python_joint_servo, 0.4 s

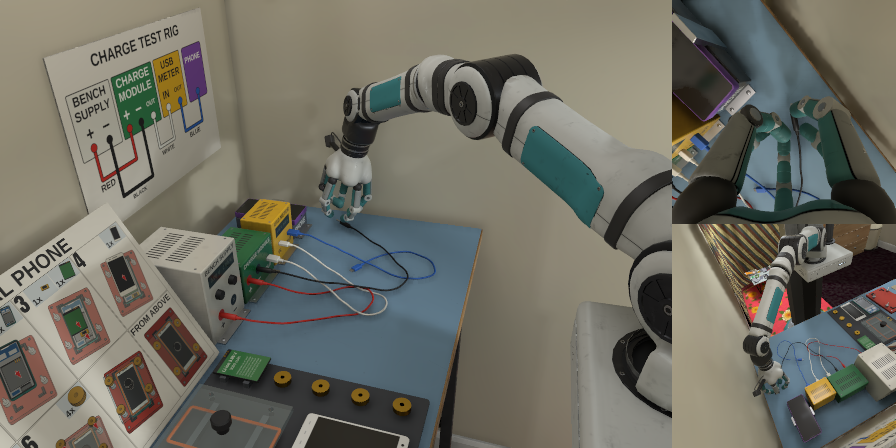R joints 47 67 45 14 56 134, 656 -536 45, 27 -2 -96, -96 12 -27, 23, tips 0 -1 127, 24 -7 147, 17 23 146, -17 23 146, -23 -8 146. Torso joints 647. Base. Camera 272 520 647, 30 -81 -50, -94 -33 -4
arm.servo_j([0.812, 1.172, 0.784, 0.239, 0.973, 2.336])
arm.gripper.move(0.023)
arm.move_thumb(0.000, -0.001, 0.127)
arm.move_index(0.024, -0.007, 0.147)
arm.move_middle(0.017, 0.023, 0.146)
arm.move_ring(-0.017, 0.023, 0.146)
arm.move_little(-0.023, -0.008, 0.146)
torso.move(0.647)
base.move(0.000, 0.000, 0.000)

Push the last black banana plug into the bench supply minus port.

arm.servo_j([0.808, 1.219, 0.745, 0.222, 0.960, 2.367])
arm.move_index(0.024, -0.007, 0.146)
arm.move_little(-0.023, -0.007, 0.146)
